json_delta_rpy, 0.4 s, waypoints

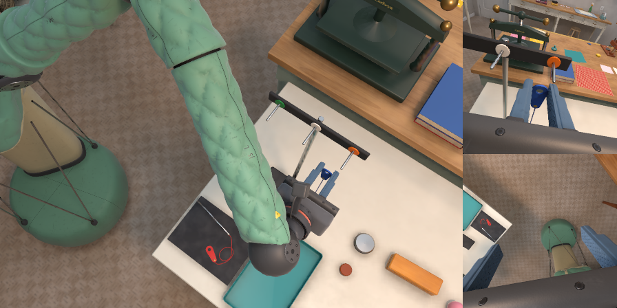R 737 120 717, 0 0 -100, 0 -100 0, 110. L 610 826 502, -53 78 -34, 83 56 0, 21. Camera 786 568 1289, -33 11 -94, 34 94 -1

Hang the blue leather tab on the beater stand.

{"right": {"position": {"x": -0.7, "y": -0.2, "z": 0.6}, "rotation": {"roll": 0.1, "pitch": -0.1, "yaw": 0.0}}, "left": {"position": {"x": 14.8, "y": 9.1, "z": -0.4}, "rotation": {"roll": 0.0, "pitch": 0.0, "yaw": -0.1}, "grip": 0.12}}
